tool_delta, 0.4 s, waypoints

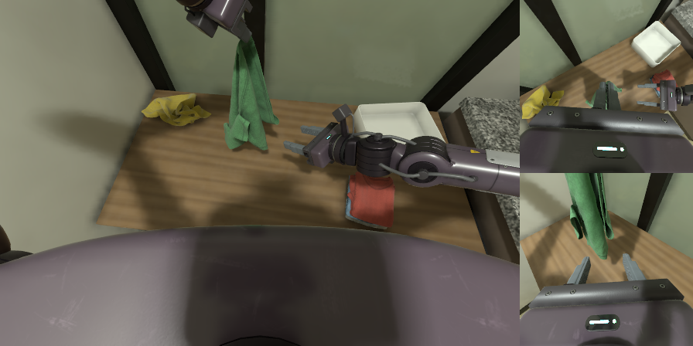R 99 465 331, -61 53 59, 70 1 72, 60. L -33 247 420, 41 79 46, 74 0 -67, 2. Base. Head 0 64. Camera 721, 0 90 43, 100 0 0

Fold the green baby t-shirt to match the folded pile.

R519510516506503496497 L500500500500500500498 B500500500
